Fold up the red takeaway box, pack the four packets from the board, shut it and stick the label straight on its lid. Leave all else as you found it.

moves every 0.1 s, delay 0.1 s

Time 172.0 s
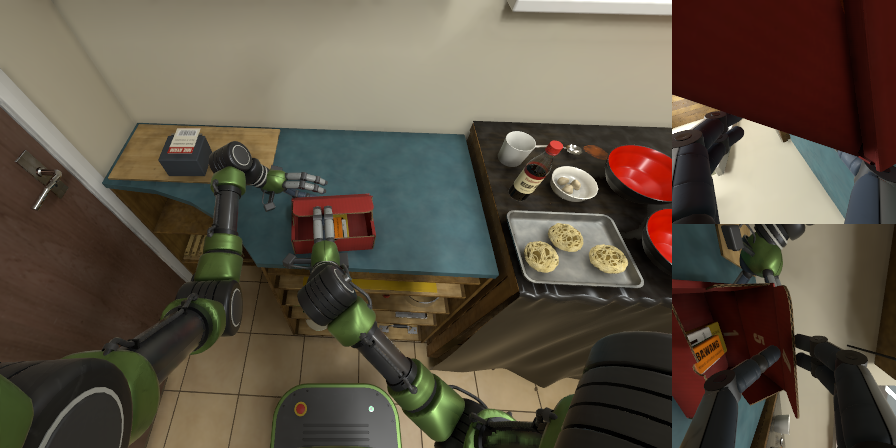C557 R492647349493510599499401510012t500489645i512518647m488518647e556657244 L486668384595530494474590535088t500553645i512448647m488448647e441642295 E500557

R501505501t500505500 L501499499501500500500
R500510503499500500500t500502499i500496499m500497499
R500514503495500499500t500509495i500489496m500490497 L501500498502501500500
R500515502489500499500t500513492i500485494m500486495
R500518500485500499500t500506496i500491496m500492497 L500500498503501501500
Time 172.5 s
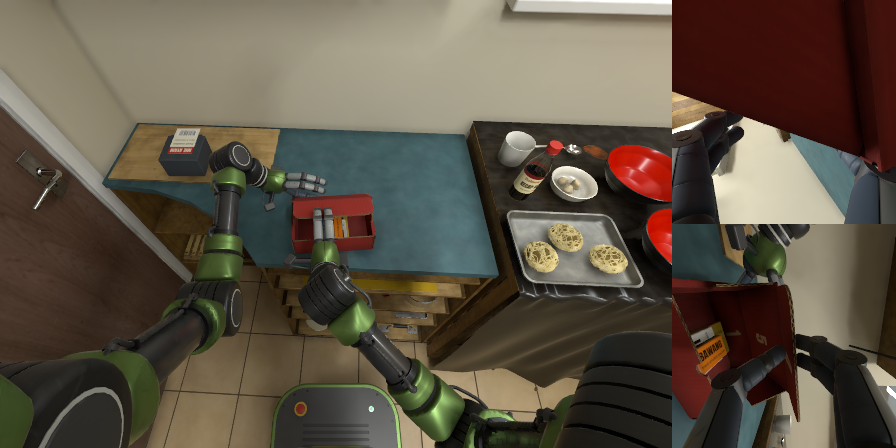C557 R492650350493513599499401513000t500497643i512513646m488514645e555657245 L486668384595530494474589536088t500553645i512448647m488448647e441643295 E500557

R500521499483500499500t500492501i500500499m500501500 L500500498504501501500
R500525500482500499500t500485503i500505501m500505501 L500500498505501501500
R500526502482500499500t500485503i500506502m500506502 L501501496506502501500
R500525503482500499500i500505502m500505502 L501501496508502502500
R500524504482500498500i500503502 L501501495509502502500
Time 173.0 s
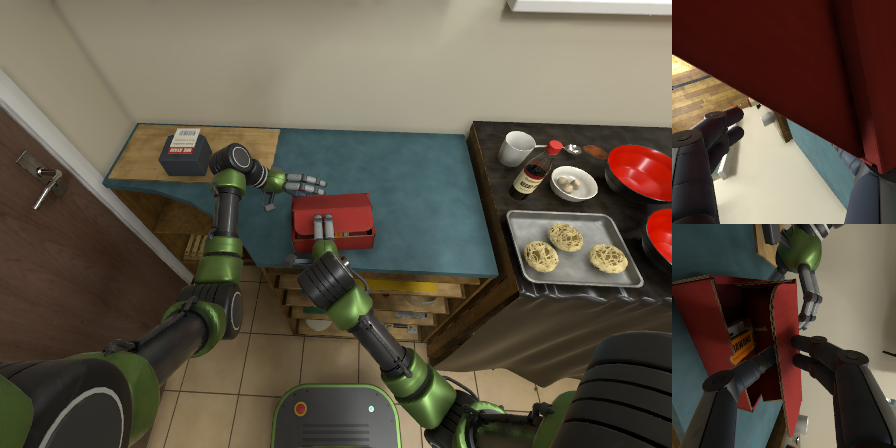C557 R492658350494533594498405532015t500485645i512517646m488517646e552657248 L486668384595532494474587541088t500553646i512448647m488448647e442643294 E500557

R500521506482500498500t500499500i500501501 L501501495510502503500
R500518507483500499500 L501501495510502503500
R500511506487500499500i500499500
Ri500498500m500499500 L501501497504501501500
Rm500498500
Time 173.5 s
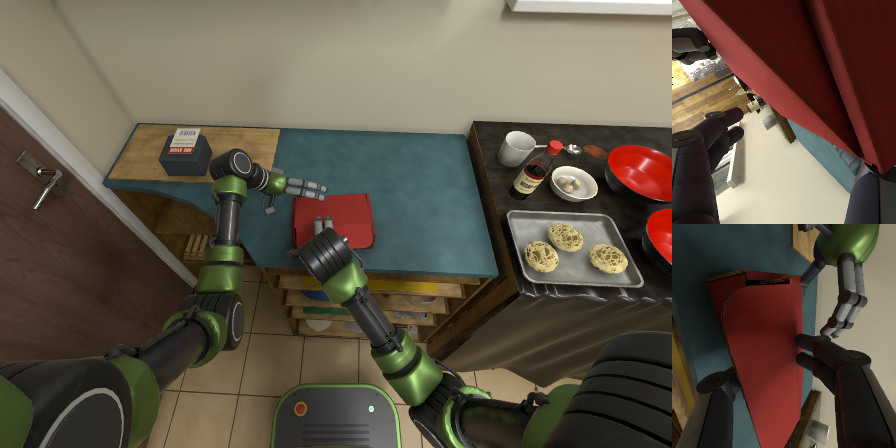C557 R491667352494554584496416554023t500481645i512521647m488520647e546656256 L486669382593536496472580553088t500553646i512448647m488448647e442646289 E500557

Ri500497499 L501499498501500500500
R501500499m500497500
Ri500497499 L500499499
R500497500501500501500t500496500i500502499m500502499 L500499500499500500500
R500490501503500501500 L500499502496499499500
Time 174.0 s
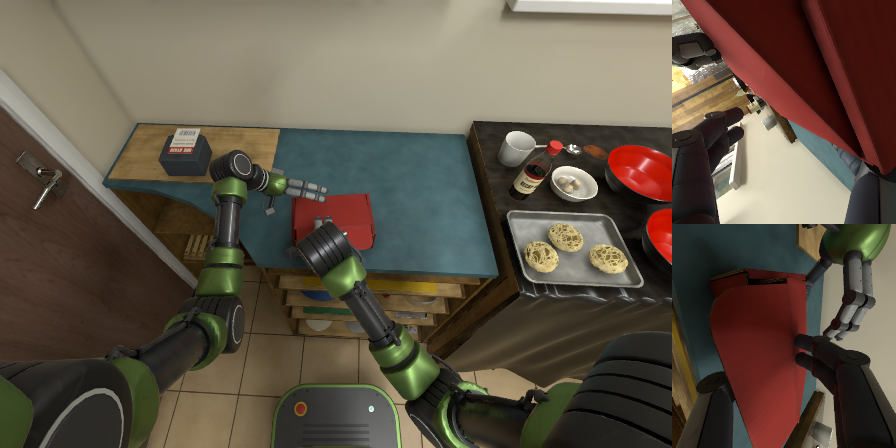C557 R492667352495556583496417556021t500481645i512519647m488519647e545656256 L486669382593536496472579554088t500553646i512448647m488448647e442646289 E500557

R500484503505500501500m500503499 L500498503494498498500
R500481506507500500500 L500498503493498498500
R500481509509500500500m500501500 L499497502494498499500
R499481512511500501500 L500498501496499499500
R499482514512500501500
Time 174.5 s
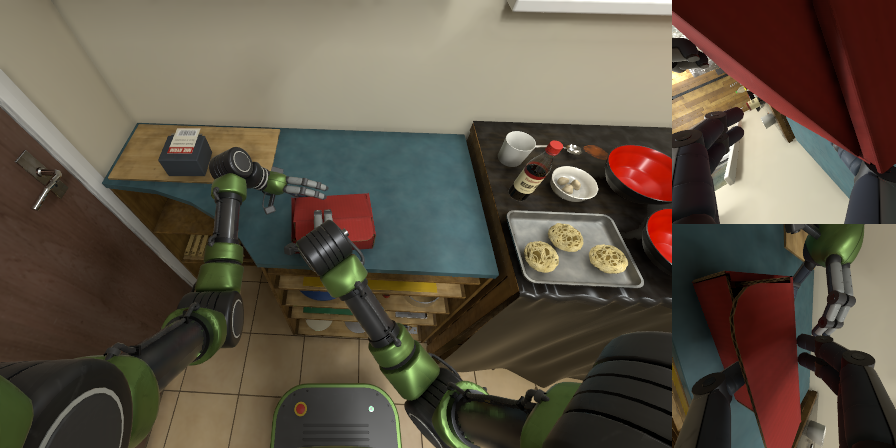C557 R491661355494549587496413549028t500477645i512522646m488522646e545656256 L486669383594534495472584547088t500553646i512448647m488448647e442645292 E500557

R499483516513500501500m500499500
R499484517512500501500
R500484517510500501500
R500485513508500501500
R501485505507500500500
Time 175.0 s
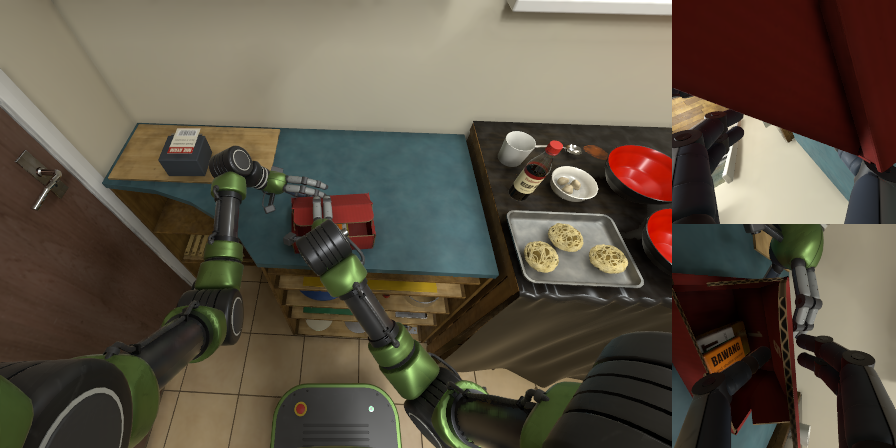C557 R491654362494535593498406535028t500477645i512522646m488522646e545656257 L486669383594533495473584546088t500553646i512448647m488448647e442644292 E500557

R501486493508500500500
R502485481508500500500
R502484473509500501500
R503483468508500501500
R503486471506500501500
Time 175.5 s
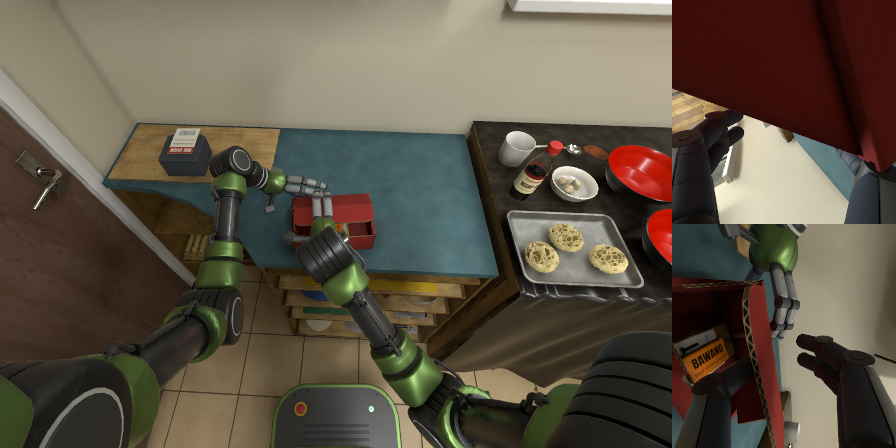C557 R491648358493525597498403525028t500477645i512522646m488522646e549656251 L486669383594533495473584546088t500553646i512448647m488448647e442644292 E500557

R502491481
R501496491502500500500
hold
hold
hold
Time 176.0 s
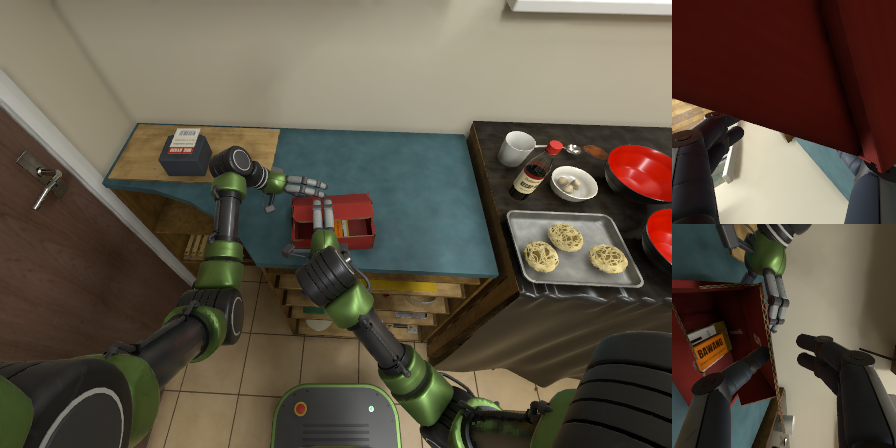C557 R492646352493521598498402521028t500477645i512522646m488522646e551657249 L486669383594533495473584546088t500553646i512448647m488448647e442644292 E500557

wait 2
R501502495502500500500t500505500i500496500m500496500 Lt500497500i500502500m500502500
R501504492505500500500 L501499499499500500500t500494500i500504500m500505500
R501506489507500501500t500505500i500496500m500496500 L501499499498500500500t500499500i500501500m500501500
R502506488507500501500t500502499i500499500m500498500 L501499499i500499500
R501504491505500501500t500508497i500494498m500494498 Lt500503500
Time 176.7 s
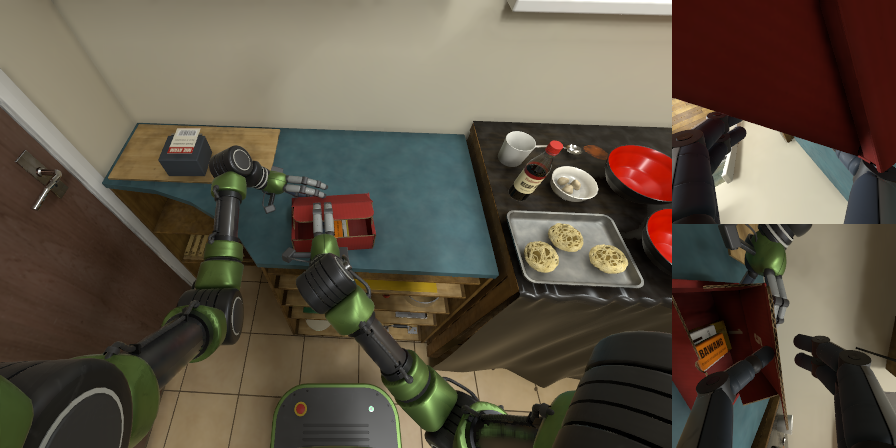C557 R492647350493516599499401516019t500482645i512518646m488518646e555657245 L486669383594533495473585545083t500550646i512450647m488450647e442644292 E500557

R501502494503500500500t500501500i500498500m500498500
Rt500503499i500497499m500498499
Rt500499502i500500501m500499501
Rt500502501i500497501m500497501
Rt500502501
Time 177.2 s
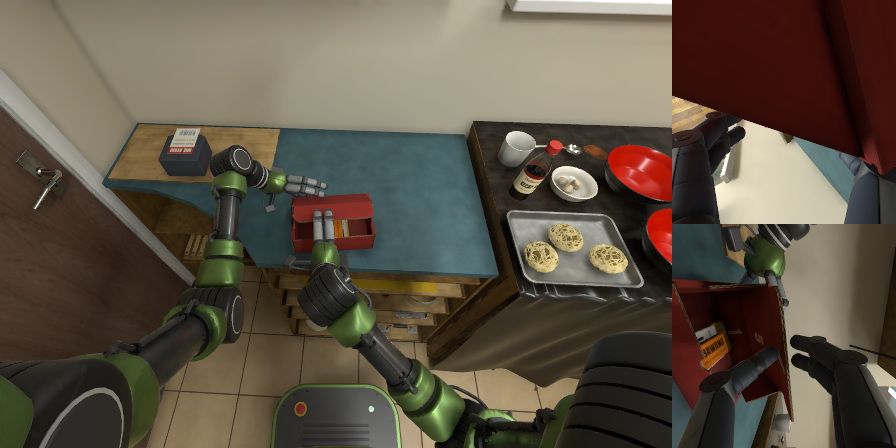C557 R492648348493512599499401512013t500485645i512515646m488515646e556657244 L486669384594533494473585545086t500552646i512449647m488449647e442644293 E500557

Rt500504500i500496500m500496500
Rt500505500i500495500m500495500
Ri500495500m500495500
Rt500504500i500495500m500495500
Rt500505500i500495500m500495500
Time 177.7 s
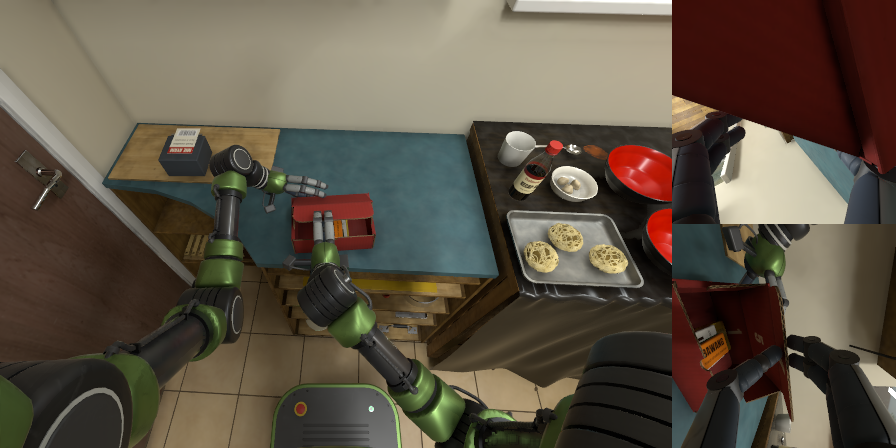C557 R492648348493512599499401512002t500490645i512509647m488509647e556657244 L486669384594533494473585545086t500552646i512449647m488449647e442644293 E500557

Rt500505498i500496498m500496498
Rt500515492i500488494m500488494
Rt500524484i500481489m500480488
Rt500526483i500479488m500478488
Ri500479489m500478488
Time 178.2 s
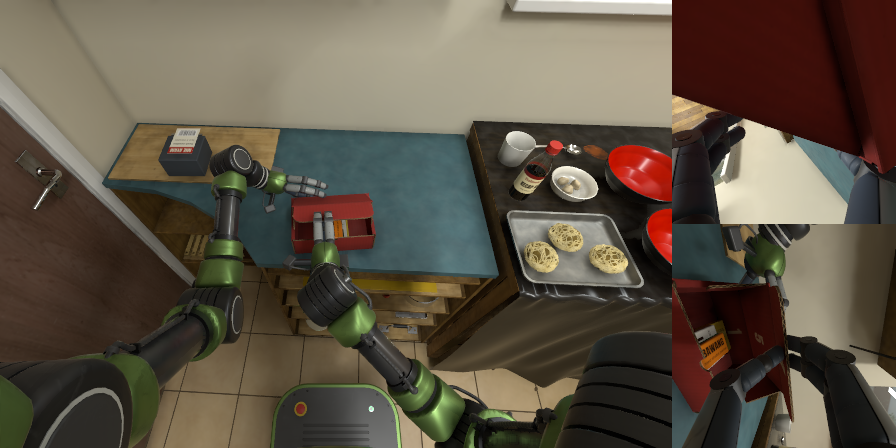C557 R492648348493512599499401512000t500493644i512507646m488507646e556657244 L486669383594533494473585545086t500552646i512449647m488449647e442644293 E500557

Rt500524485
R500500499
R500504500501500500500i500479489
R501510500502500500500
R501515500503500500500
R501519499504500500500
R500522500505500501500
